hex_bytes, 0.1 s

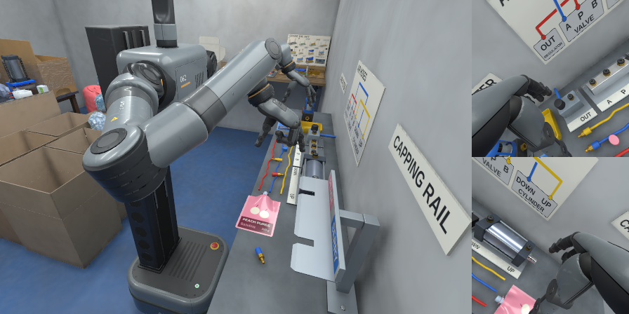R 129 303 570, 0 100 0, 96 0 -28, 71, tips 17 -13 122, 29 105 124, 6 43 77, -13 40 67. L 286 331 1053, 0 100 0, -96 0 28, 96, tips 17 13 122, 29 -106 123, 6 -107 125, -18 -107 121. Base. Camera 1358, 2 51 86, 100 -3 0

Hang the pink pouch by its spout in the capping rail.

80F7F48267DA79181D6E28008408007F37B4801800800800800800800800800800800800800000800800800800800800800800800800800800800800800
